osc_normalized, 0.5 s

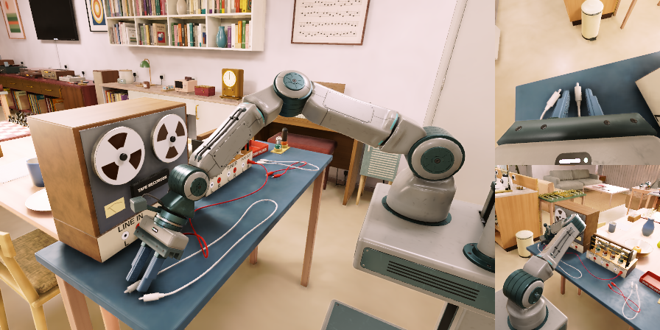R 540 521 817, 11 62 -77, 98 -18 0, 30. Base. Camera 138 806 1264, 45 -81 -38, -87 -49 3

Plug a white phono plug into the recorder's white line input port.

[-0.003, -0.009, 0.021, 0.000, 0.000, 0.000, 0.99, 0.000, 0.000, 0.000]
